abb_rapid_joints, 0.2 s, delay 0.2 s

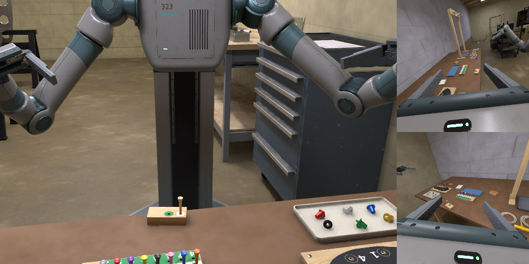R joints 13 35 27 120 -95 80 -10, 583 -360 252, 70 66 -28, 59 -75 -28, 128. L joints 34 39 15 91 108 -91 129, 630 367 310, 38 -91 -17, -92 -37 -8, 128. Torso joints 645. Camera 1383 -39 453, -93 6 -35, 6 100 0
T_ROB_R: MoveAbsJ [13.3,34.5,27.1,120.1,-94.7,79.7,-9.6], vmax, fine, tool0;
T_ROB_R: g_MoveTo 128.0;
T_ROB_L: MoveAbsJ [33.6,39.2,15.1,91.3,107.6,-90.9,129.2], vmax, fine, tool0;
T_ROB_L: g_MoveTo 128.0;
Set_torso [644.8];

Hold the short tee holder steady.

T_ROB_R: MoveAbsJ [14.0,34.6,25.4,119.4,-94.7,80.0,-10.9], vmax, fine, tool0;
T_ROB_R: g_MoveTo 77.2;
T_ROB_L: MoveAbsJ [32.8,38.8,14.2,93.8,105.7,-89.4,131.1], vmax, fine, tool0;
T_ROB_L: g_MoveTo 84.0;
